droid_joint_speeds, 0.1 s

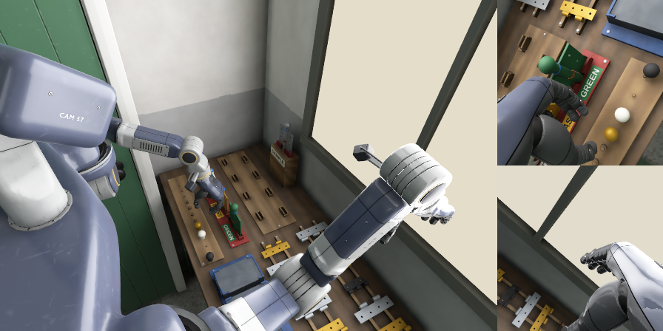R joints -10 67 15 87 -15 -115 -11, 582 -198 1259, 0 0 -100, 100 0 0, 96, tips 15 -12 123, 21 106 124, 4 106 125, -13 107 122, -28 104 102. L joints 78 81 -112 109 74 -60 0, 359 303 969, -34 23 -91, -75 52 41, 35, tips 15 -22 124, 23 -72 126, 6 -72 125, -10 -40 66, -22 -39 59. Torso joints 710. Base. Camera 111 -338 1749, 42 63 -66, 83 -55 0

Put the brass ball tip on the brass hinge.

[0.00, 0.00, 0.00, 0.00, 0.00, 0.00, 0.00, 0.00, 0.000, 0.000, 0.000, 0.000, 0.000, 0.000, 0.000, 0.000, 0.000, 0.000, 0.000, 0.000, 0.000, 0.000, 0.000, 0.38, -0.41, -0.23, 0.04, -0.87, -0.11, 1.73, 0.64, 0.000, 0.000, 0.000, 0.000, 0.000, 0.000, 0.000, 0.000, 0.000, 0.000, 0.000, 0.000, 0.000, 0.000, 0.000, 0.000, 0.000, 0.000, 0.00]
